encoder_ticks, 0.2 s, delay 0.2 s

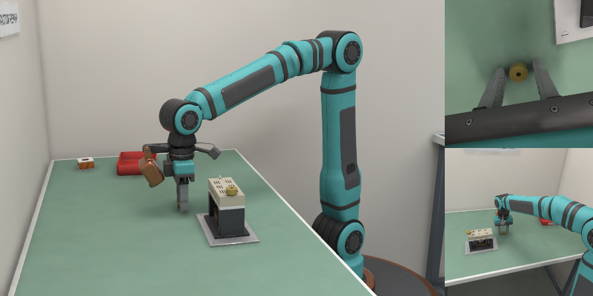R joints -27 0 109 0 71 22, 578 261 877, 0 0 -100, -8 100 0, 41. Camera 649 1530 1359, -13 -96 -26, -99 14 0
1743,2045,3286,2047,2858,2301,41

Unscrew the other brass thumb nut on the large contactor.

1742,2041,3268,2046,2883,2315,41
